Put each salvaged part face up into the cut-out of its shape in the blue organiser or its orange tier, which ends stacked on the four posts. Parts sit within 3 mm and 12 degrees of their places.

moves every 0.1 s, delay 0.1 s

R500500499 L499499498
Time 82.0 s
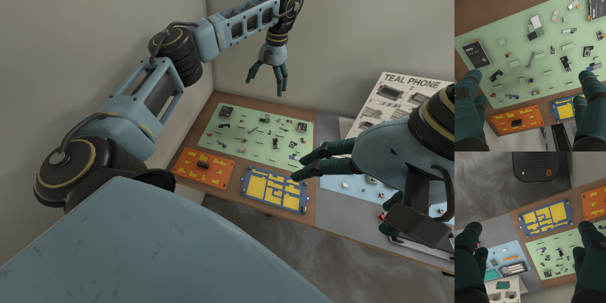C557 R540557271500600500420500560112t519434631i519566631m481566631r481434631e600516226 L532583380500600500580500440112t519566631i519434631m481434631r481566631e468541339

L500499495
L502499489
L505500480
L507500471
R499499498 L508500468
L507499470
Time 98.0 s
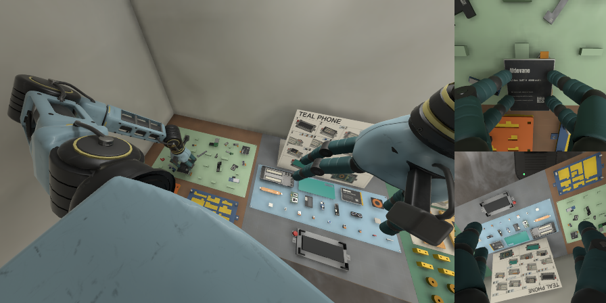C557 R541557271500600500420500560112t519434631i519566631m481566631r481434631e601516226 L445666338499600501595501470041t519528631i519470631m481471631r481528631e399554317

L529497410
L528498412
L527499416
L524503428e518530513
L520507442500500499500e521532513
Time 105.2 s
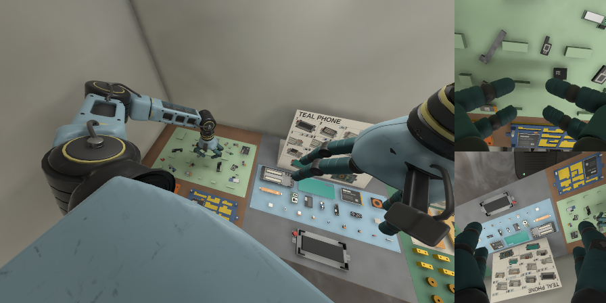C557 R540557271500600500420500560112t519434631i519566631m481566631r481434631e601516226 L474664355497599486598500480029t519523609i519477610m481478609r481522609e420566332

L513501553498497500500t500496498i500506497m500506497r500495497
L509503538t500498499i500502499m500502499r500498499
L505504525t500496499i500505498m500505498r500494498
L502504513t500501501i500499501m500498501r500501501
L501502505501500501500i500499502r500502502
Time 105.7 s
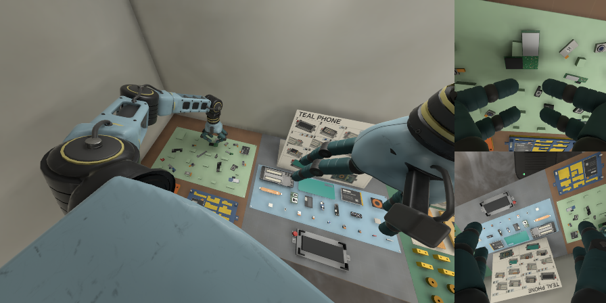C557 R540557271500600500420500560112t519434631i519566631m481566631r481434631e600516226 L479664375498598482599499483022t519519608i519481607m481482608r481518607e435571336

Lr500503502
L500500499
hold
hold
L500505499
L500511499
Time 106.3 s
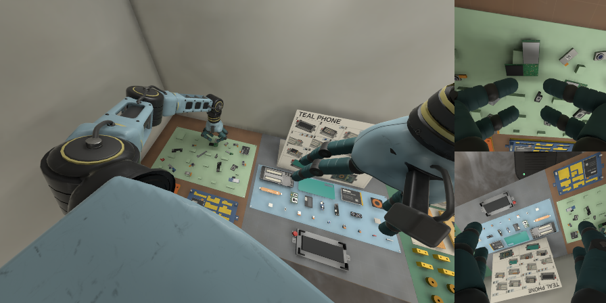C557 R540557271500600500420500560112t519434631i519566631m481566631r481434631e600516226 L479665377497598483599500483024t519520609i519480609m481480609r481520609e438572336

L500519499
L500524498
L500525498
L500523497
L501518498
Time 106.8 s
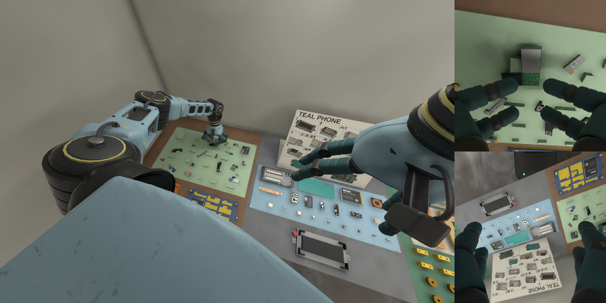C557 R540557271500600500420500560112t519434631i519566631m481566631r481434631e600516226 L479672377497598482599500483024t519520609i519480609m481480609r481520609e442576335

L500513497t500495501i500505500m500504501r500495500
L500507498501500500500
L500504498t500495500i500505500m500505500r500495500
Lt500495500i500505500m500505500r500495500
Lt500498500i500503500m500505500r500495500
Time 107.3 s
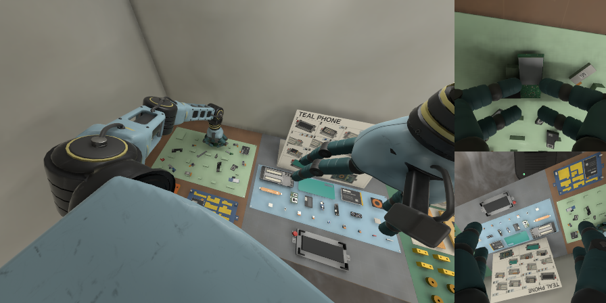C557 R540557271500600500420500560112t519434631i519566631m481566631r481434631e600516226 L479677377497598483599500483015t519516609i519484609m481483609r481516609e445579334

Lt500500499i500500499m500505500r500495500
Lt500501499i500500499m500505500r500495500
Lm500505500r500495500
Lm500505500r500495500
Lm500505500r500495500
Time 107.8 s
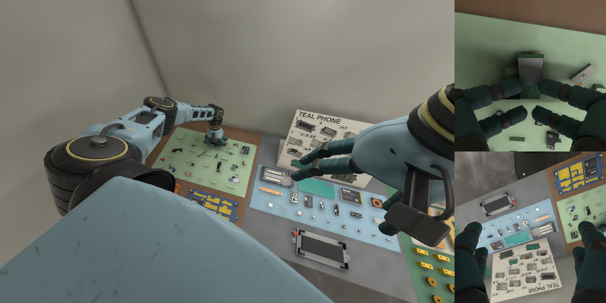C557 R540557271500600500420500560112t519434631i519566631m481566631r481434631e600516226 L479678377497599483599500483014t519515608i519485608m481490609r481509609e445579334

Lm500501500r500500499
Lt500498500i500503499m500502498r500498498
Lt500498499i500504498m500503497r500497497
L500497498t500497499
L500495498
L500490498i500504498m500503497
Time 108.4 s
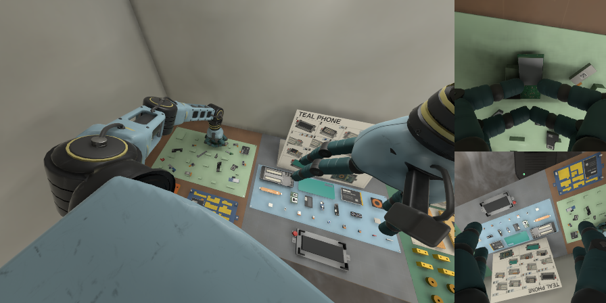C557 R540557271500600500420500560112t519434631i519566631m481566631r481434631e600516226 L479678377497599483599500483012t519514608i519486608m481493608r481506608e445579334

L500487499t500497499i500505498m500504497r500496497
L499488499
Lt500498499i500503499m500502499r500498499
hold
hold
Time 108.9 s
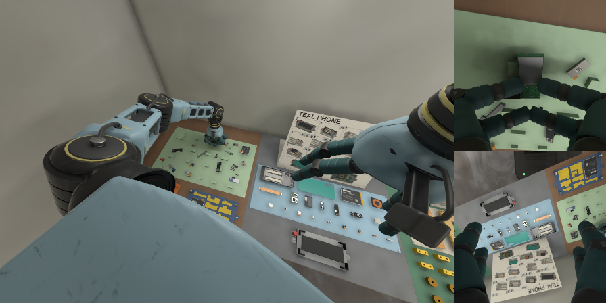C557 R540557271500600500420500560112t519434631i519566631m481566631r481434631e600516226 L479674377497599483599500483012t519514609i519486609m481493608r481506608e442577335

Lr500497499
hold
hold
hold
L500498498
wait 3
L499496490500504500500
L498494480500509500500
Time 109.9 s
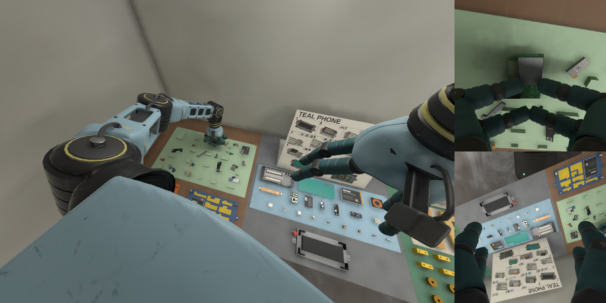C557 R540557271500600500420500560112t519434631i519566631m481566631r481434631e600516226 L479674377497598483599500483012t519514609i519486609m481493609r481505609e442577335

L496493462500518500500
L494494446500526500500i500504498m500503498r500497498
L493495429499535500500t500497498i500505497m500504497r500496497
L492495417499541500500m500505497
L491496408498545500500t500496497i500506496r500495496
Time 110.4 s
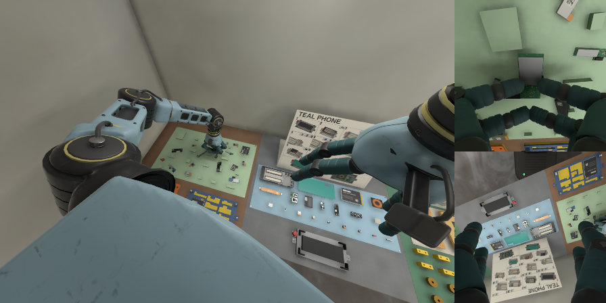C557 R540557271500600500420500560112t519434631i519566631m481566631r481434631e600516226 L477672360492599485589501455012t519514609i519486609m481493608r481505609e432573334

L490497404498547500500i500507496m500506496e478491494
L490499403498548500500t500495497i500508495r500494495
L490500403498548501500m500506496
L490501403498548501500
L490502404498547501500r500494496
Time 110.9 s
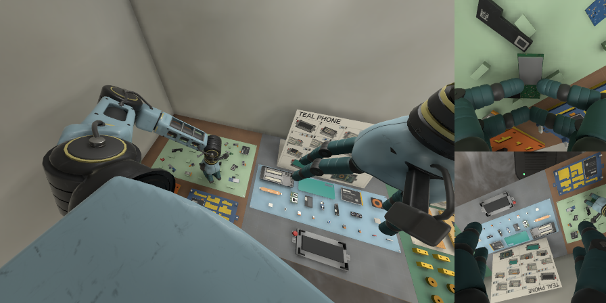C557 R540557271500600500420500560112t519434631i519566631m481566631r481434631e600516226 L473672325484598492547501411012t519514608i519486609m481494608r481505608e422570332

L490503406498546500500
L491504410498544500500
L492504420499539500500
L493504433499533500500
L495504451499524500500
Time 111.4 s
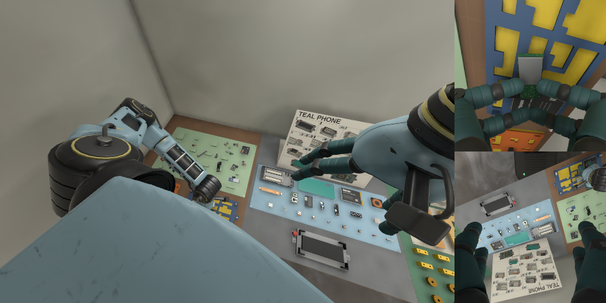C557 R540557271500600500420500560112t519434631i519566631m481566631r481434631e600516226 L469673292481598501489499401012t519514608i519486609m481494608r481505608e427578331

L496505466499516500500t500496498i500507495r500495496
L498504480499509500500t500498499i500505497m500503498r500497498
Li500504498m500502499r500498499
L499501496i500504497
Lt500498499
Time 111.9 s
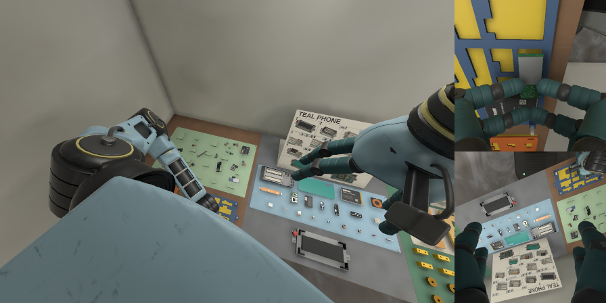C557 R540557271500600500420500560112t519434631i519566631m481566631r481434631e600516226 L468675281481598504471498404012t519514609i519486609m481493609r481505609e433586329

hold
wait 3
L500500500
hold
hold
L499504500
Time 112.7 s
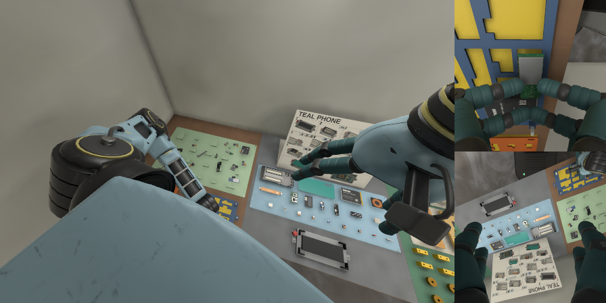C557 R540557271500600500420500560112t519434631i519566631m481566631r481434631e600516226 L468675281481598504471498404012t519514609i519486609m481493609r481505609e433585329

L499508501
L499509500
L500508500
L500506499
L500505499
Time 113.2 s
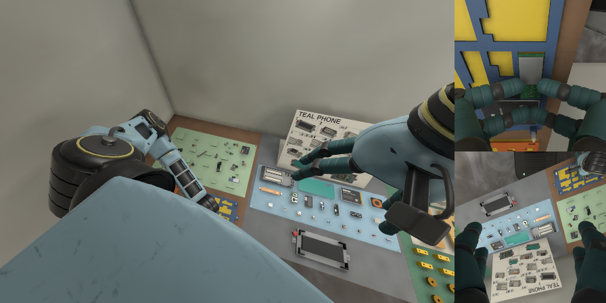C557 R540557271500600500420500560112t519434631i519566631m481566631r481434631e600516226 L468678281481598504471498404012t519514609i519486609m481493609r481505609e433586328

hold
L499502499
hold
Li500504498m500504498r500497498
Lt500497498i500505497m500504497r500496497
Lt500496498i500506497m500505496r500495496
Lt500497498i500505497m500504497r500496497
Lt500499499i500502499m500501499r500499499
L500500500t500501500i500499500m500499500r500501500
Lt500503500i500496500m500496500r500504500
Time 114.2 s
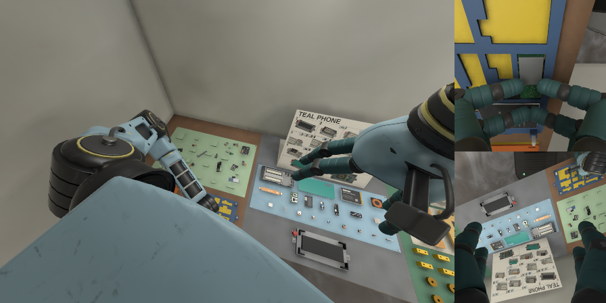C557 R540557271500600500420500560112t519434631i519566631m481566631r481434631e600516226 L468679281482598504471498404012t519514609i519486608m481493609r481506609e434587328

Lt500506500i500494500m500495500r500505500
Lt500508500i500491501m500489500r500512500
L499500499t500508501i500491502
Lt500507501i500492502
Li500496501r500504500
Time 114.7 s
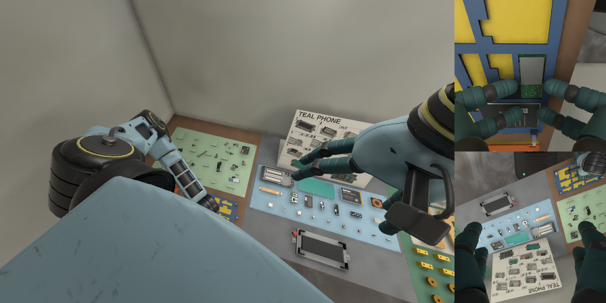C557 R540557271500600500420500560112t519434631i519566631m481566631r481434631e600516226 L468679281481598504471498404027t519522608i519479608m481483609r481516609e434587328

L499500499t500501500i500500501m500500499r500500499
L499497499t500496499i500505499m500504498r500496498
L500492500t500493497i500508497m500507496r500493496
L501487505500495500500i500508497
L504484512500488500500t500497499i500504498m500505498r500495498
L507484525500476500500t500497502i500501503m500497503r500503503
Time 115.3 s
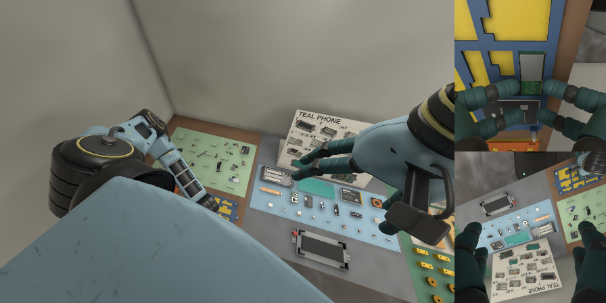C557 R540557271500600500420500560112t519434631i519566631m481566631r481434631e600516226 L468677282481598504472498404020t519519607i519483606m481487606r481513606e433586328

L511485538500465500500t500500501i500499502m500498502r500502502
L514486550501454499500t500499500i500502500m500501501r500500501
L516486558501447499500t500500501i500500501m500499501r500501501e478472505
L517486562501443499500t500498499i500503499m500502499r500498499e480473504
L517487564501442499500t500499501i500499502m500497502r500503502
